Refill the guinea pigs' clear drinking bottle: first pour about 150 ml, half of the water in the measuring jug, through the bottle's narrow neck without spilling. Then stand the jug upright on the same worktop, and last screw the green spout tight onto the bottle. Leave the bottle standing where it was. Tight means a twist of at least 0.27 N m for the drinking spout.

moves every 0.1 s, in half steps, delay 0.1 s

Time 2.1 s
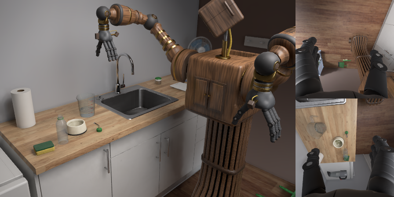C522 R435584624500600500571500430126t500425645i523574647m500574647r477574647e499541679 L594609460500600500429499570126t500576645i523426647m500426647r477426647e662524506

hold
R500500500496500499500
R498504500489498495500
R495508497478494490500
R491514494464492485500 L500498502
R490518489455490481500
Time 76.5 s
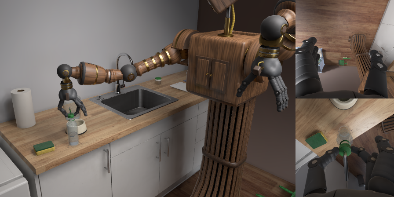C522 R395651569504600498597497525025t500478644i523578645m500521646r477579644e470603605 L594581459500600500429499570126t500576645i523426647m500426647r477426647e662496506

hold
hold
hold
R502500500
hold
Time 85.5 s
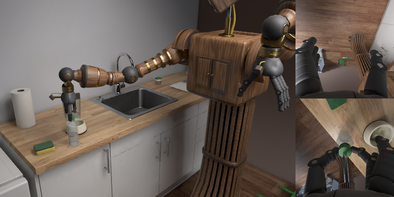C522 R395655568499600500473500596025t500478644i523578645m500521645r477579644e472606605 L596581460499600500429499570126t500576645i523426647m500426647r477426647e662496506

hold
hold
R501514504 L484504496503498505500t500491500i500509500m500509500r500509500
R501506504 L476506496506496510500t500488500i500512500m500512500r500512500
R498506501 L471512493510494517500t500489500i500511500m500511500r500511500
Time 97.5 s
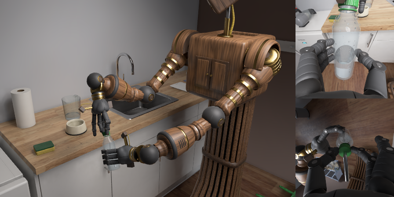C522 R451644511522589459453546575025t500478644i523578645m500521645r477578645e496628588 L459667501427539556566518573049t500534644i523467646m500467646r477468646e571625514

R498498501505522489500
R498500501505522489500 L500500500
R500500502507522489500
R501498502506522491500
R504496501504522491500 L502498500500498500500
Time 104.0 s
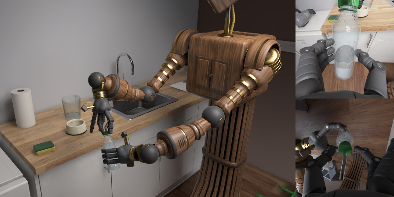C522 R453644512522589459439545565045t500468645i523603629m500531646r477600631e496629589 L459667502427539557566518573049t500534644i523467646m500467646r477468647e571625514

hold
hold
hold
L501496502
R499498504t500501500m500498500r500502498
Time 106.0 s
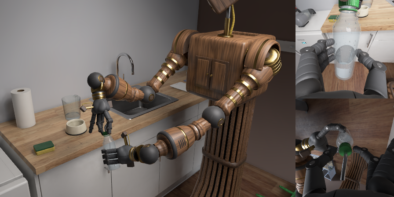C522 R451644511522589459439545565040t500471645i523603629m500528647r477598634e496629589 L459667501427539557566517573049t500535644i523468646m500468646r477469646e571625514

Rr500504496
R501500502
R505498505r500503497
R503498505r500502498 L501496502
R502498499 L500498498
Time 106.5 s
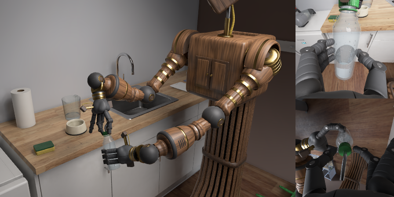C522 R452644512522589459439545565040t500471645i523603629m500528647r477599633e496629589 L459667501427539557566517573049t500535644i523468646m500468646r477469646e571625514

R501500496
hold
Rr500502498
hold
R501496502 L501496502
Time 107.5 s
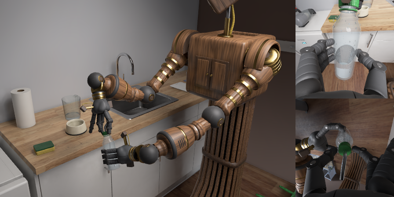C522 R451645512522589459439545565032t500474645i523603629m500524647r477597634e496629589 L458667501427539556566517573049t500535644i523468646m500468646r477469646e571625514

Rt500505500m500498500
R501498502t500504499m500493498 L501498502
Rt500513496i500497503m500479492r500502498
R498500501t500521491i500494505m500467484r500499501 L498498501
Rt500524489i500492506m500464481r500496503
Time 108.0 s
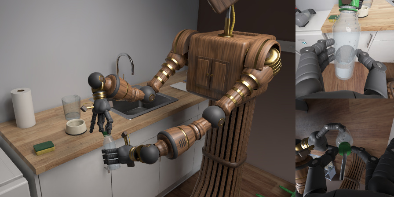C522 R452645512522589459439545565026t500477645i523602630m500521647r477597634e496629589 L459667501427539557566517573049t500535645i523468646m500468646r477469646e571625514

Rt500525489i500494505m500464481r500495503
Rt500524490i500494505r500495503
Ri500493505r500493504
R502498499i500494504r500493504 L502500499
Rr500493504
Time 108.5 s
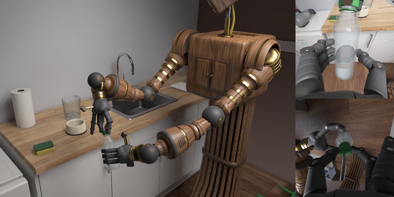C522 R452645512522589459439545565025t500478644i523591639m500521646r477589639e496629589 L458667501427539557566518573049t500535645i523468646m500468646r477469646e571625514

Ri500496502r500493504
Ri500495503r500493503
hold
Ri500495502r500496502
L502498499
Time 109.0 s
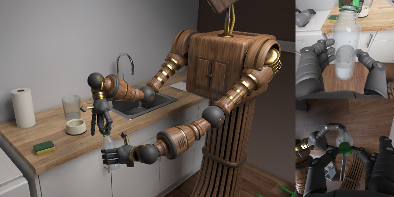C522 R452645512522589459439545565025t500478644i523585642m500521646r477579644e496629589 L459667501427539557566518573049t500535645i523468646m500468646r477469646e571625514

hold
Ri500496502
hold
hold
R501496506
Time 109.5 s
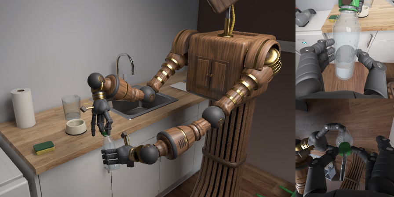C522 R452645511522589460439545565025t500478644i523579645m500521646r477577645e496629589 L459667501427539556566517573049t500535645i523468646m500468646r477469646e571625514

L501498502
R499498504
hold
L502498500
hold
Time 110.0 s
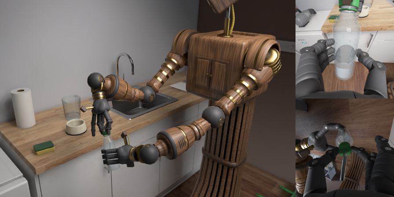C522 R452645512522589459439545565025t500478644i523578645m500521646r477577645e496629589 L459667501427539556566517573049t500535645i523468646m500468646r477469646e571625514

R501496502500504498500 L501498502
R497498503501510494500 L500500502
R498498501503514495500
R500498502503514495500
R501496502503514495500 L502498500
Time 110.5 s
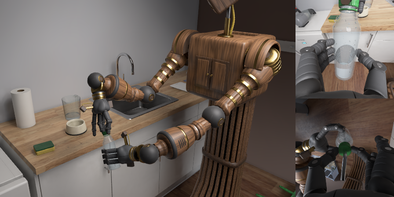C522 R452645512522589459445546570025t500478644i523578645m500521646r477577645e496629589 L459667501427539557566517573049t500535645i523468646m500468646r477469646e571625514

R501496502504514493500
R502496500504514493500
R500498498504514493500 L500500498
R500498500503512495500
R500498500501508496500
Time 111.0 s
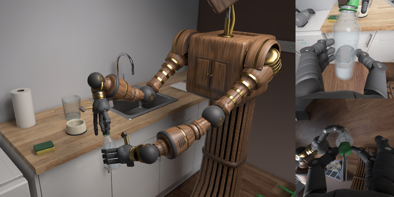C522 R452645512522589459457546577025t500478644i523578645m500521646r477577645e496629589 L459667501428539557567517573049t500535644i523468646m500468646r477469646e571624513

R502498500501508496500
R501498502500500500500 L501498502500500500500
hold
hold
hold
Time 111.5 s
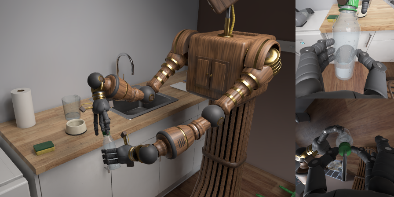C522 R452645512522589459457546578025t500478644i523578645m500521646r477577645e496629589 L459667501429539558568516572049t500535644i523467646m500468646r477469646e570623513

R501496502 L501496502
hold
R500498498500506498500 L501500496
R501500496503512495500
R500500498504514493500
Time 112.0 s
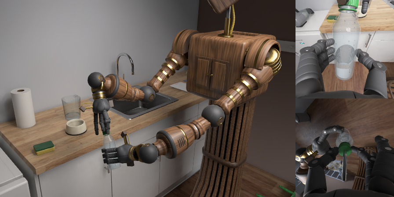C522 R452645512522589459459546579025t500478644i523578645m500521646r477577645e496629589 L459667501429539558568516572049t500535644i523467646m500468646r477469646e570623513

R502498500504514493500 L500498500
R501496502503514495500
R501496502503514495500
R501498502503510495500 L500498502
R500498502501506496500
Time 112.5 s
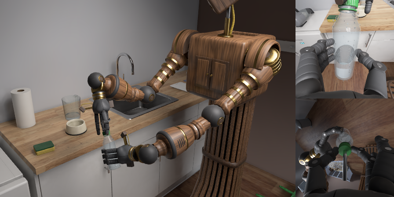C522 R452645512522589459470546584025t500478644i523578645m500521646r477577645e496629589 L459667501429539558568516572049t500534644i523467646m500468646r477469646e570623513

hold
hold
Lt500481496i500512498m500511498r500511498
Lt500492499i500505499m500505499r500505499
Lt500501500i500499500m500499500r500499500
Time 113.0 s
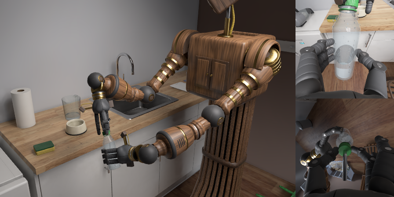C522 R452645512522589459471546584025t500478644i523578645m500521646r477577645e496629589 L459667501429539558568516572049t500534644i523467647m500467647r477468646e570623513

Lt500502500i500498500m500498500r500499500
Lt500503500i500497500m500497500r500497500
Lt500503500i500496500m500496500r500497500
R504496501 L501498502t500510500i500491500m500490500r500489500
R501498502 L500500502t500518500i500483500m500483500r500482500
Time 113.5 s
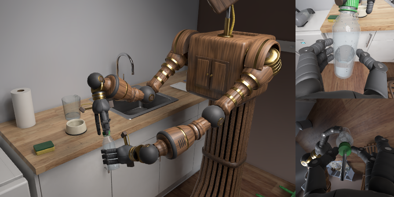C522 R452645512522589459472546584025t500478644i523578645m500521646r477577645e496629589 L459666501428539557567517572057t500538644i523463647m500463647r477464647e571624513

Lt500518500i500483500m500483500r500482500
hold
hold
L501498502
Lt500501500
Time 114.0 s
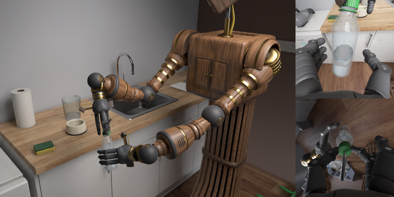C522 R452645512522589459472546585025t500478644i523578645m500521646r477577645e496629589 L459667501428539557567517572093t500557645i523445647m500445647r477445647e571624513

L502498499
R500498500 L502500499
hold
hold
hold
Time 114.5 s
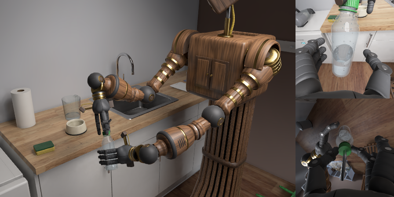C522 R452645512522589459472546585025t500478644i523578645m500521646r477577645e496629589 L459667501428539557567517572094t500557645i523445647m500445647r477445647e571624513

hold
L507494496
L515490489
R496498501500502502500 L530486478
R490496506497504503500 L544476470
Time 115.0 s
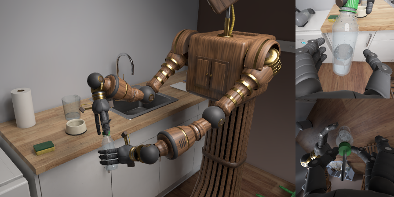C522 R451645512522589459472545585025t500478644i523578645m500521646r477577645e496629589 L461666499428539558567517572094t500557645i523445647m500445647r477445647e573627514

R479496509497508505500 L556468462
R467498510499514506500 L561466453
R451502515502520507500 L559468452
R439504522507524506500 L552472457
R432504533511526507500 L538480470
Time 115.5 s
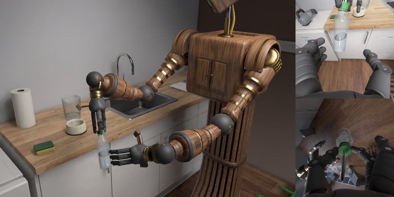C522 R442645515512590458481543588025t500478644i523578645m500521646r477577645e492628592 L476657487428539557567517573094t500557645i523445647m500445647r477445647e584635510

R430504543515528506500 L525486483
R432504553521528505500 L514490495
R434502558526526504500 L504496501
R440502562529524501500
R445500565531522499500
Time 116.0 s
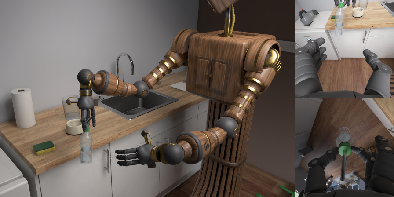C522 R422647529499597475503525597025t500478644i523578645m500521646r477577645e485620593 L481655484428539557567517573094t500557645i523445647m500445647r477445647e586635509

R449496568531518499500
R452492571532514497500
R456490572528508496500
R458490572525500498500
R456492572519492498500
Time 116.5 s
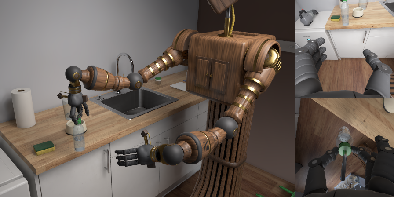C522 R409647548501600503516497599025t500478644i523578645m500521646r477577645e477608593 L481655484428539557567517573094t500557645i523445647m500445647r477445647e586635509

R455494567513484499500 L502498500
R448500563504476501500 L500498502
R443504556497470505500
R442506546491466510500
R444508538489464512500
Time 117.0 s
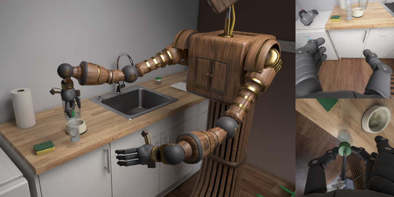C522 R394647566497600508495491600025t500478644i523578645m500521646r477577645e471602600 L480655484428539557567517572094t500557645i523445647m500445647r477445647e586635509

R448508529487466513500 L502498500
R455508518486470515500
R467510510490476514500 L502498499
R473508508493482513500
R485508504494488509500
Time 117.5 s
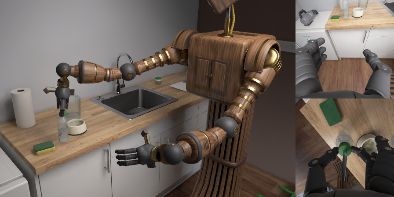C522 R382650572485599496468499595025t500478644i523578645m500521646r477577645e469603608 L480655484428539557567517572094t500557645i523445647m500445647r477445647e586635509

R493506502
R498506501500498502500
R500506502
R502506500
R502504500
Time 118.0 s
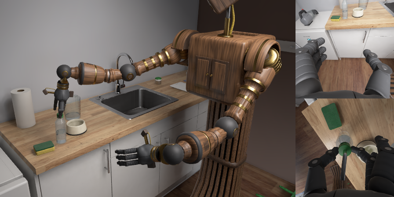C522 R379653572482598493464500593025t500478644i523578645m500521646r477577645e469604609 L480655484428539557567517572094t500557645i523445647m500445647r477445647e586635509

R503502503
R501502502 L501498502
R501502496 L502500499
R501502494 L501500496
hold
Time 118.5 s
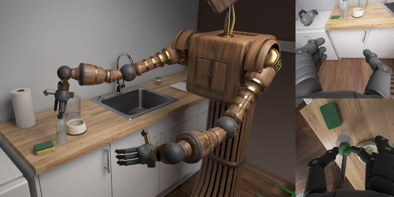C522 R380654572482598493464500593025t500478644i523578645m500521646r477577645e470604608 L481655484428539557567517572094t500557645i523445647m500445647r477445647e586635509

hold
R501500502
hold
hold
R500500502
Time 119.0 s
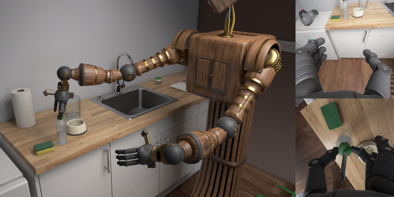C522 R380654572482598493464500593025t500478644i523578645m500521646r477577645e469604608 L481655484428539557567517572094t500557645i523445647m500445647r477445647e586635509

hold
R500502502
L501498502
R501502502
R500502502
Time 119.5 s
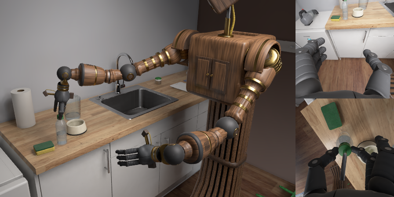C522 R380654572482598493464500593025t500478644i523578645m500521646r477577645e469604608 L481655484428539557567517573094t500557645i523445647m500445647r477445647e586635509

hold
hold
Rt500519492m500470487 L500498502
Rt500508498m500488497
Rt500499500m500501500
